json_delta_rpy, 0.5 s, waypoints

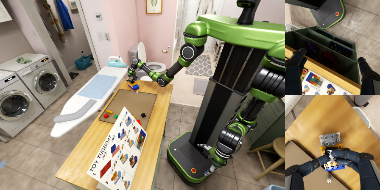R 287 -762 73, -3 -13 -99, -100 -2 3, 9, tips 0 -16 126, 12 6 125, -12 16 129. L 359 214 105, 4 -40 -92, 56 77 -31, 126, tips 0 75 145, 12 -74 147, -12 -74 147. Base. Camera 787 325 880, -38 -66 -65, -84 54 -6

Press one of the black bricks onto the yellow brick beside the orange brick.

{"right": {"position": {"x": -1.3, "y": 1.7, "z": -17.5}, "rotation": {"roll": 6.7, "pitch": 4.4, "yaw": -0.5}, "grip": 0.00, "thumb": {"thumb_x": 0.0, "thumb_y": 9.5, "thumb_z": -3.5}, "index": {"index_x": 0.0, "index_y": 1.1, "index_z": 2.0}, "middle": {"middle_x": 0.0, "middle_y": -12.2, "middle_z": -2.8}}, "left": {"position": {"x": 0.7, "y": -1.8, "z": 0.1}, "rotation": {"roll": 0.2, "pitch": 0.1, "yaw": 0.0}}}
